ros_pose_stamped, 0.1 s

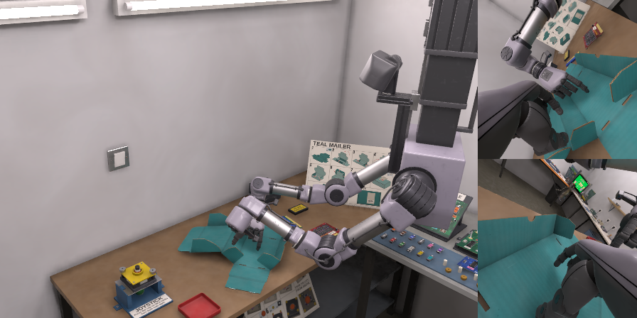R 591 -37 30, 12 7 -99, -34 94 3, 49, tips 20 1 124, 24 88 126, 5 43 74, -11 40 66, -27 38 59. L 623 102 124, 36 -16 -92, 5 99 -15, 18, tips 13 -24 124, 23 -70 127, 5 -43 74, -11 -40 66, -27 -38 59. Base. Camera 120 1523 1119, 31 -86 -40, -94 -34 2
right_pose: {position: {x: 0.5906, y: -0.0369, z: 0.0304}, orientation: {x: -0.172, y: 0.983, z: 0.025, w: 0.067}}
right_gripper: {position: 0.0495}
right_thumb: {thumb_x: 0.0197, thumb_y: 0.0010, thumb_z: 0.1245}
right_index: {index_x: 0.0242, index_y: 0.0876, index_z: 0.1258}
right_middle: {middle_x: 0.0050, middle_y: 0.0434, middle_z: 0.0744}
right_ring: {ring_x: -0.0113, ring_y: 0.0402, ring_z: 0.0662}
right_little: {little_x: -0.0271, little_y: 0.0377, little_z: 0.0594}
left_pose: {position: {x: 0.6227, y: 0.1017, z: 0.1235}, orientation: {x: 0.008, y: 0.980, z: -0.080, w: 0.184}}
left_gripper: {position: 0.0180}
left_thumb: {thumb_x: 0.0135, thumb_y: -0.0237, thumb_z: 0.1238}
left_index: {index_x: 0.0225, index_y: -0.0702, index_z: 0.1265}
left_middle: {middle_x: 0.0050, middle_y: -0.0432, middle_z: 0.0742}
left_ring: {ring_x: -0.0113, ring_y: -0.0401, ring_z: 0.0660}
left_little: {little_x: -0.0271, little_y: -0.0379, little_z: 0.0592}
base: {forward: 0.0000, left: 0.0000, turn_left: 0.000}

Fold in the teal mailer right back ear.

right_pose: {position: {x: 0.5904, y: -0.0353, z: 0.0494}, orientation: {x: -0.171, y: 0.983, z: 0.029, w: 0.066}}
right_gripper: {position: 0.0446}
right_thumb: {thumb_x: 0.0157, thumb_y: 0.0060, thumb_z: 0.1245}
right_index: {index_x: 0.0241, index_y: 0.0865, index_z: 0.1258}
right_middle: {middle_x: 0.0050, middle_y: 0.0435, middle_z: 0.0745}
right_ring: {ring_x: -0.0114, ring_y: 0.0402, ring_z: 0.0663}
right_little: {little_x: -0.0271, little_y: 0.0375, little_z: 0.0597}
left_pose: {position: {x: 0.6234, y: 0.1022, z: 0.1233}, orientation: {x: 0.008, y: 0.980, z: -0.080, w: 0.184}}
left_gripper: {position: 0.0318}
left_thumb: {thumb_x: 0.0144, thumb_y: -0.0127, thumb_z: 0.1239}
left_index: {index_x: 0.0235, index_y: -0.0802, index_z: 0.1255}
left_middle: {middle_x: 0.0050, middle_y: -0.0432, middle_z: 0.0743}
left_ring: {ring_x: -0.0116, ring_y: -0.0405, ring_z: 0.0659}
left_little: {little_x: -0.0274, little_y: -0.0379, little_z: 0.0593}
base: {forward: 0.0001, left: -0.0001, turn_left: 0.000}
